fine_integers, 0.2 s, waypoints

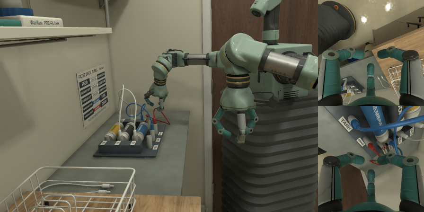R 465 -293 178, 5 -43 -90, 7 -90 43, 32, tips 0 -24 133, 20 12 133, -21 12 132. L 405 385 252, -1 -1 -100, 31 95 -1, 32, tips 0 24 133, 21 -13 132, -21 -13 133. Base. Camera 777 1004 552, -23 -93 -27, -96 26 -6
46462,-29335,17780,26966,1094,439,3224,0,-2433,13267,2042,1231,13254,-2078,1238,13242,40478,38544,25233,-4965,-30967,144,3234,0,2411,13256,2068,-1253,13237,-2070,-1257,13278,0,0,0

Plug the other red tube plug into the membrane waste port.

46307,-30846,18470,26965,-1381,984,3151,0,-2425,13267,2010,1218,13172,-2013,1292,13220,40450,38510,25247,-4965,-30965,125,3230,0,2422,13259,2103,-1244,13323,-2058,-1223,13272,66,-33,0
